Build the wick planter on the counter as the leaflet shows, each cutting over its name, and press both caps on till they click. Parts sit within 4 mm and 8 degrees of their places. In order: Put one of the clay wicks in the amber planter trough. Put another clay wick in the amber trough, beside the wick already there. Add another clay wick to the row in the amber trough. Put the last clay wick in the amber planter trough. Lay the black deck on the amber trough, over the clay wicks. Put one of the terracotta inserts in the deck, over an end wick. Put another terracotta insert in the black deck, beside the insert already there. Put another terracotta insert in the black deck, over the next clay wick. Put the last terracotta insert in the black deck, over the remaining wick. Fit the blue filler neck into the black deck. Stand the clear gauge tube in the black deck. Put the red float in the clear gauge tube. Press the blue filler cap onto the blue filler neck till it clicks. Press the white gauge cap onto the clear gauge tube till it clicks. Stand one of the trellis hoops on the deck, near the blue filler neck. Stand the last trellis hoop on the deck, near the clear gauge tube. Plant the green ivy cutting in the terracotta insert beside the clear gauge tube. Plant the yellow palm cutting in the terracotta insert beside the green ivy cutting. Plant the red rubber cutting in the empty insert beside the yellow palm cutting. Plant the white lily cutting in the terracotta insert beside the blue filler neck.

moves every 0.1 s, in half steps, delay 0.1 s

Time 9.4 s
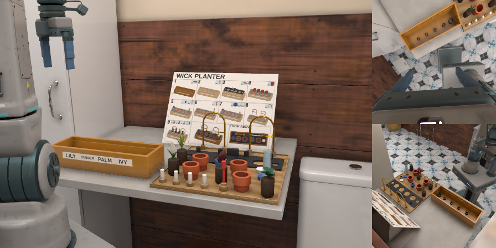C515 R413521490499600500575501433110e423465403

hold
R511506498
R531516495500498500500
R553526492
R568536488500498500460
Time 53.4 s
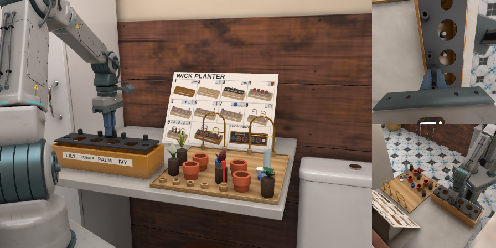C515 R437580526499600500465500406012e415481451

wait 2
R499506502
R496512502500502500500
R497514500
R498510499
R501512498
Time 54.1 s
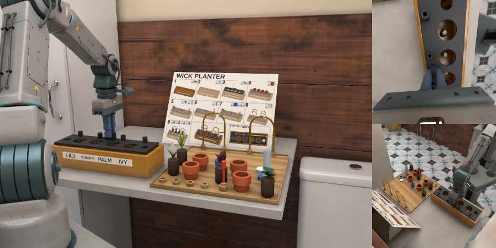C515 R437582526499600501464500407012e415482452

R500514500
R500514500
R500510500
R501506498
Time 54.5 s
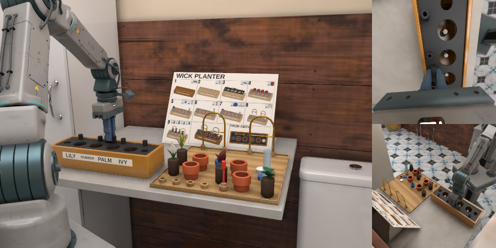C515 R437585526499600501464500407012e415483454

hold
hold
R500502500501500498512
hold
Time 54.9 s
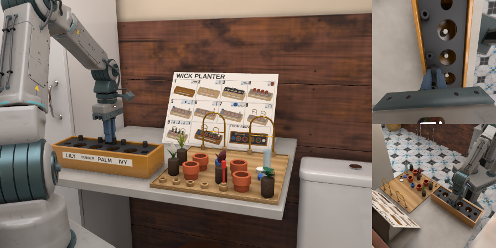C515 R437586526499600501464500407016e415483454

hold
hold
R500486500
R500466500
R515448489500496500500
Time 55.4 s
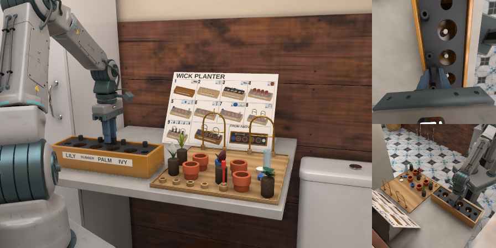C515 R437584526499600501464501407024e415482452

R543440472499488502500
R572444456499482502540
R589460446500478500540e531476461
R595476441500476500528
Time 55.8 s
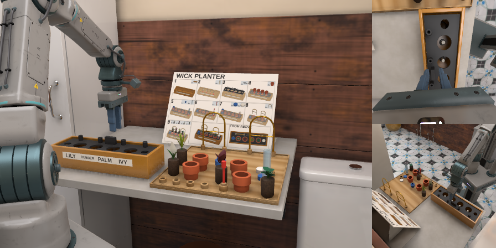C515 R447573520499600501473500404053e420477444

R598482438499476502500
R602484439499476502500
R601486437498474499500
R599488439498474499500
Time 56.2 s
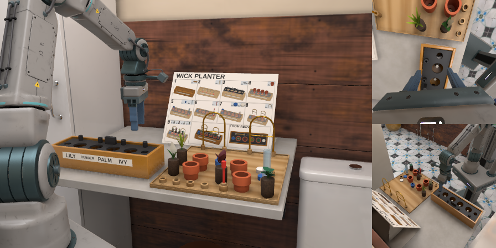C515 R468569508498600501491501400066e428474438

R599488439500476500500
R601494437500476500500
R599506439498476499500
R589532446498478499500
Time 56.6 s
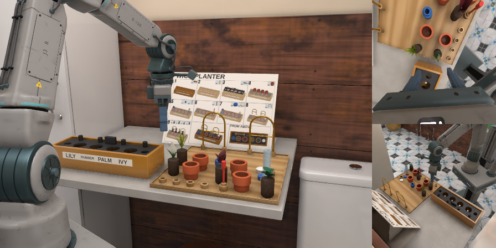C515 R489567495498600501509501400066e436473436

R574564457500482500500
R550582470500486500500
R526584482e524524538
R509568494
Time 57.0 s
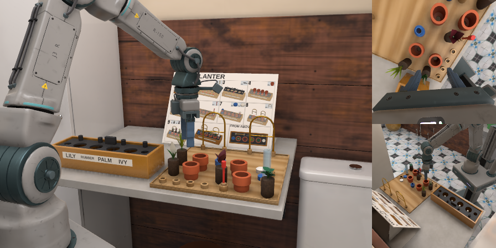C515 R502581487498600501521501402066e444478442

R501544498
R501522498501500498500
R500510500
hold
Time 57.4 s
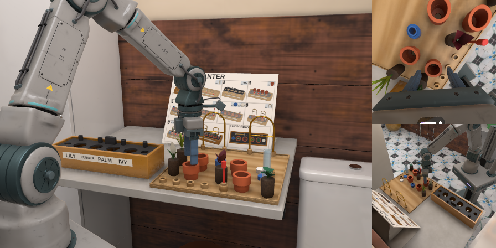C515 R503589486499600501521502402066e445480445

hold
R500500500
hold
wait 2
R500516500
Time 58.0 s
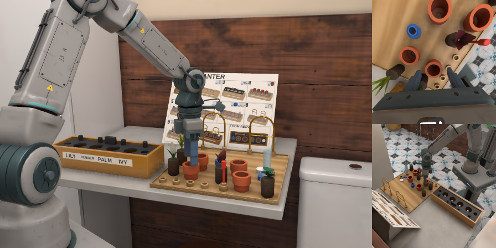C515 R503590487499600501521502402066e445480445

R500530500
R500532500
R500520500500498500500
R500510500
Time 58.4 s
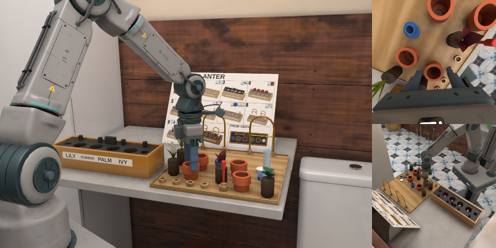C515 R503595487499600501521501402066e447482447

hold
hold
R500498500500500500460
R500498500500500500460
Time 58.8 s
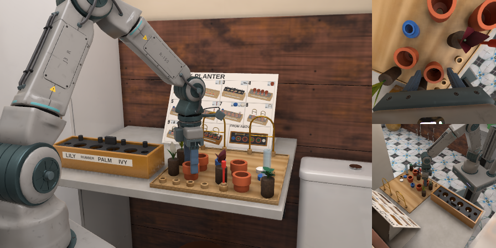C515 R503596487499600501522502402064e447482447

R500500500500500500460
R500500500500500500490
R500500500500500500490
R500500500500500500490
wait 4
R500478500
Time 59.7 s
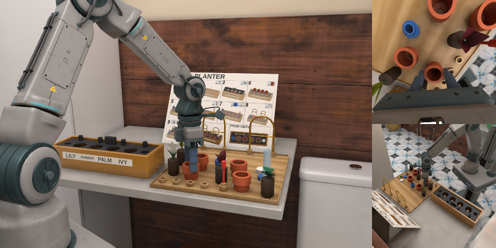C515 R503596487499600501522502402048e447482447

R500454500
R497424500
R494404501
R488390506500498500500
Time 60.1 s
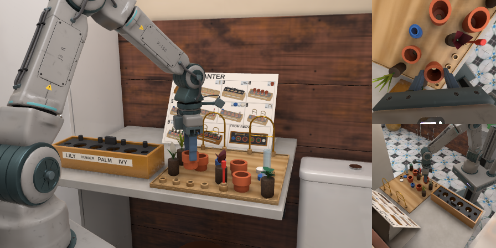C515 R502581487499600501522502402048e443477441

R478390509499494502500
R457406518497488500500
R434430529497482500500
R412466539500478500500
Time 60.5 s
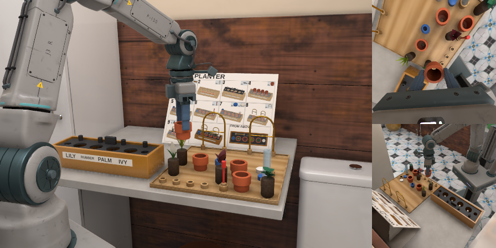C515 R494562490499600500530501405048e436472432

R398494544500474500500
R394508546500472500500
R393510548499472502500
R394510546500472503500
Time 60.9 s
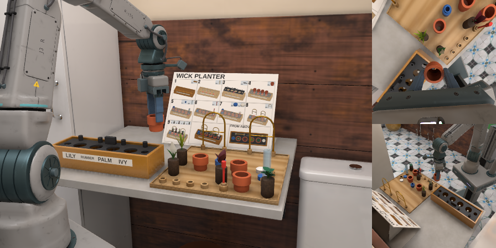C515 R472562500499600500548500412048e430471430

R394510546502474501500
R394510546502474501500
R394510546500472500500
R394510546500472500500
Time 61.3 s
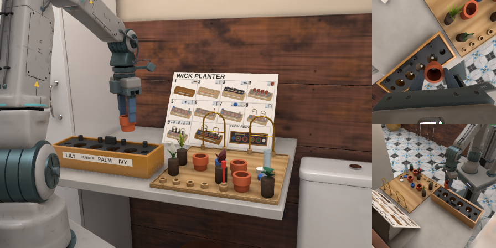C515 R450564509499600500564501423048e426471432

R394510546500472500500
R394510546502472501500e467512528
R394510546502472501500
R395516545500472500500
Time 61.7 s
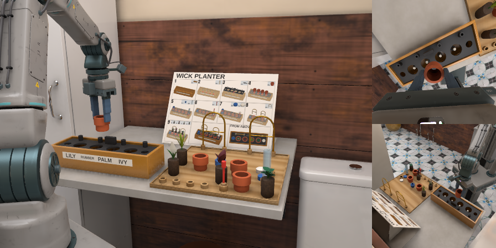C515 R428566519499600500578501438048e419474438

R402522542501476498500
R426540533501482498500
R453552520502488501500
R481546509
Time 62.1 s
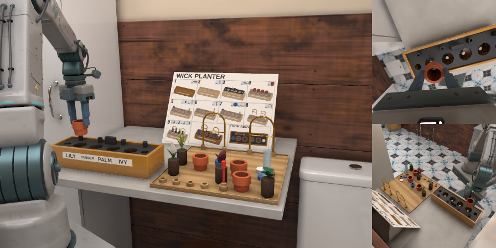C515 R411574525500600500586500449048e414478446

R496528502
R501514498500500500500
hold
R502502501
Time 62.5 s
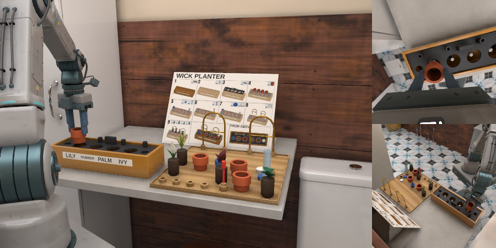C515 R411578526499600500586501450048e414479448

hold
R501500498
hold
R500500500
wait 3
R500508500
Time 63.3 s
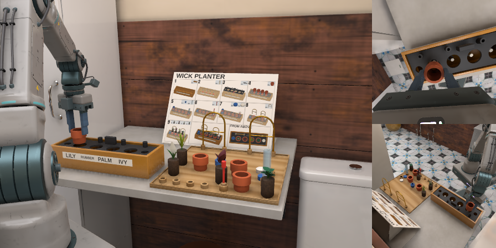C515 R411578526499600500586501450048e414479448

R502514501
R502516501
R501514498
R501518498
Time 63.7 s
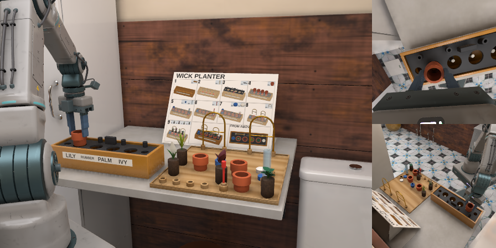C515 R411581526499600500586501450048e414480449

R500524500
R500522500
R500516500
hold
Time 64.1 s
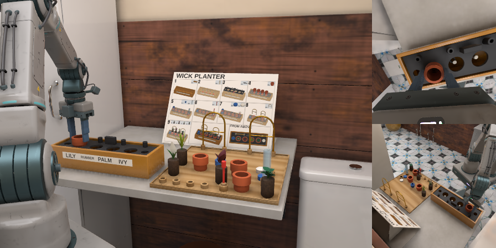C515 R411585526499600500586501450048e413481451

R500502500
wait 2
R500502500500500500510
R500502500500500500509
hold
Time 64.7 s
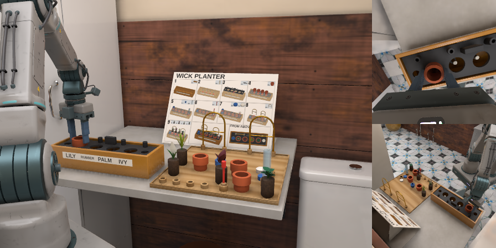C515 R411586526499600500586501450058e413481451

hold
R501488498
R501466498
R522452494500502500500
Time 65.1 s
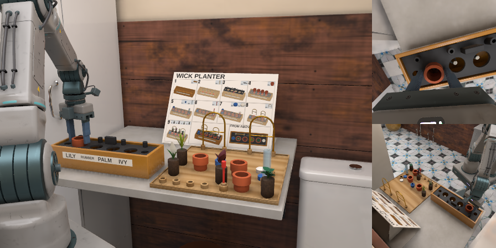C515 R411584526499600500586501450057e414480450

R557452483500504500500
R590464472499508502509
R604474467499510502500
R606484467500510500500
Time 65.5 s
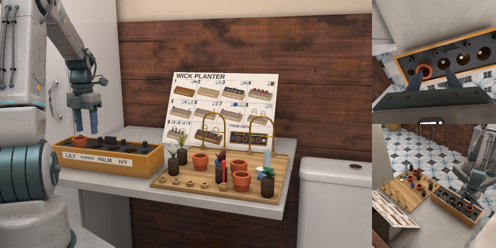C515 R424575522499600500584501446066e420476443

R609488466500508500500
R610490465500508500500
R610492465498510499500
R609494466498510499500
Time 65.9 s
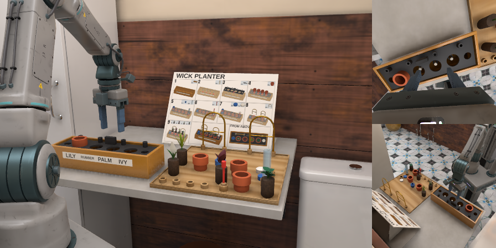C515 R447573515498600501581502441066e427474439

R609494466500510500500
R611496467500510500500
R612496466500510500500e528506506
R609498466500510500500
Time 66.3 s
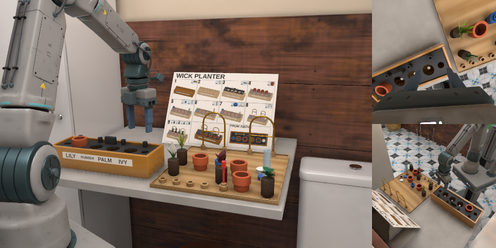C515 R467572509498600501577502436066e432474439

R609498466500510500500
R610500465498510499500
R612502466500510497500
R609506466501510498500
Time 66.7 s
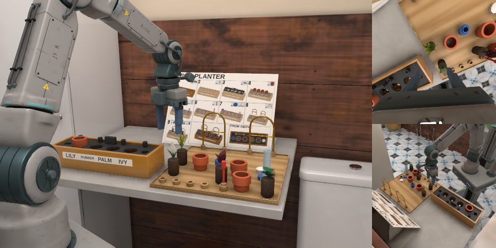C515 R493572501498600500571501430066e442477442

R609508466500510500500
R612512466500510500500
R611516467501510498500
R606524467501510498500
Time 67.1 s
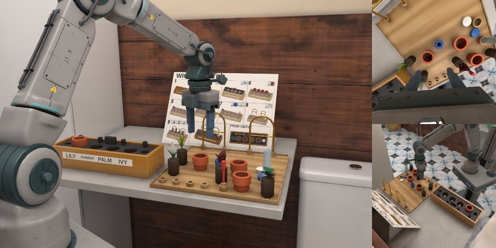C515 R516574494498600501566502425066e454483445

R603534469500510500500
R586548474500508500500
R557558483
R529554491501502498500
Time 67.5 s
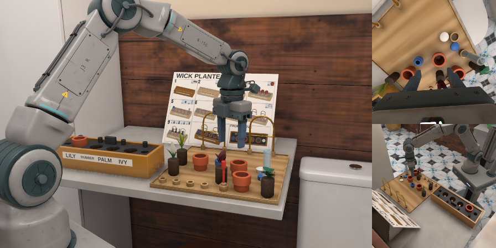C515 R536582488498600501561502421066e467492449

R510538497
R501520498
R500508500
R499504502
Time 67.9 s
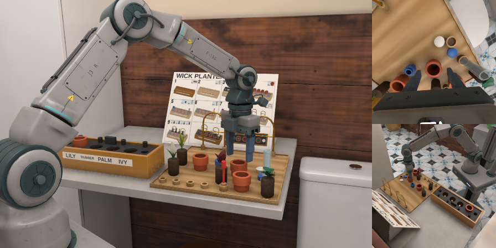C515 R538589488499600502561502421066e469494450

hold
hold
R500500500
hold
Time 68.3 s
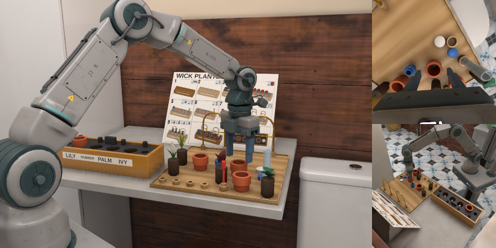C515 R538589488499600502561502421066e468494450

hold
R500516500
R498530499
R498532499498500499500
R500520500
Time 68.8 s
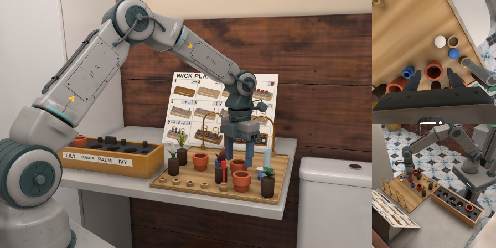C515 R538594488499600502561502421066e469495451

R500508500
R500502500
hold
R499500502500500500460
